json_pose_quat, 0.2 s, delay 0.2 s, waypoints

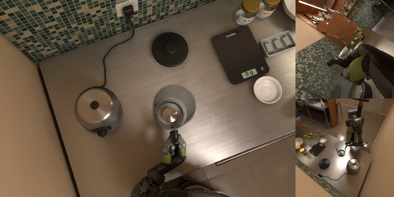R 404 -273 1054, 44 -88 17, -89 -46 -5, 6, tips 17 41 111, 25 64 113, 7 62 112, -12 46 62, -26 44 57. Camera 452 -149 2039, 9 -21 -97, -91 -41 1
{"arm": {"position": [0.404, -0.273, 1.054], "rotation": [0.383, 0.541, -0.352, 0.661], "gripper": 0.006, "thumb": [0.017, 0.041, 0.111], "index": [0.025, 0.064, 0.113], "middle": [0.007, 0.062, 0.112], "ring": [-0.012, 0.046, 0.062], "little": [-0.026, 0.044, 0.057]}}

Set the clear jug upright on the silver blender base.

{"arm": {"position": [0.353, -0.309, 1.054], "rotation": [0.404, 0.529, -0.368, 0.649], "gripper": 0.023, "thumb": [0.016, 0.030, 0.114], "index": [0.025, 0.067, 0.113], "middle": [0.007, 0.068, 0.114], "ring": [-0.012, 0.046, 0.064], "little": [-0.026, 0.043, 0.058]}}
